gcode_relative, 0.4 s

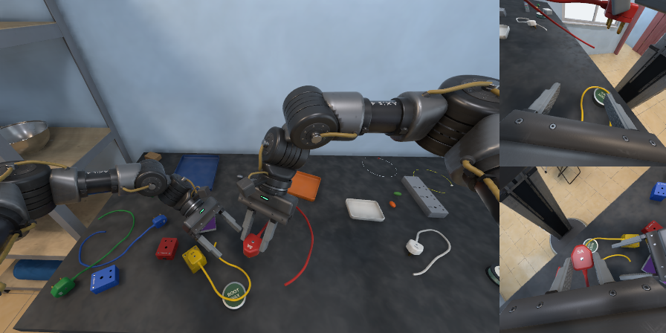R 368 2 1030, -44 26 -86, 51 86 0, 37. L 431 77 914, -45 -76 -46, -86 51 0, 81. Base. Camera 135 3 1430, 77 3 -64, 4 -100 0

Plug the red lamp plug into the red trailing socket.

T1 G91 G1 X0.0 Y0.0 Z0.0 A0.0 B0.0 C0.0 S1.0
M100 (base) -12.2 -0.6 5.4
